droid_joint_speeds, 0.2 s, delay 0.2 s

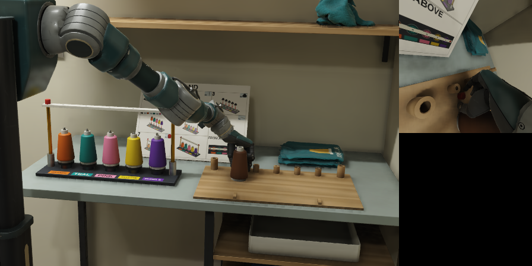R joints 43 34 -35 40 7 -64 55, 604 -508 26, -24 -18 -95, 60 -80 -1, 17, tips 15 24 124, 15 70 125, 7 43 74, -10 40 66, -21 39 60. Torso joints 832. Base. Camera -1100 -610 602, 96 14 -26, 15 -99 2

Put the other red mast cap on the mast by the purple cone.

[0.01, -0.01, 0.00, -0.03, 0.00, 0.02, 0.00, 0.88, 0.000, 0.025, 0.000, 0.001, -0.014, 0.000, 0.000, 0.000, 0.000, 0.000, 0.000, 0.000, 0.000, 0.000, 0.000, 0.000, 0.000, 0.000, 0.00]
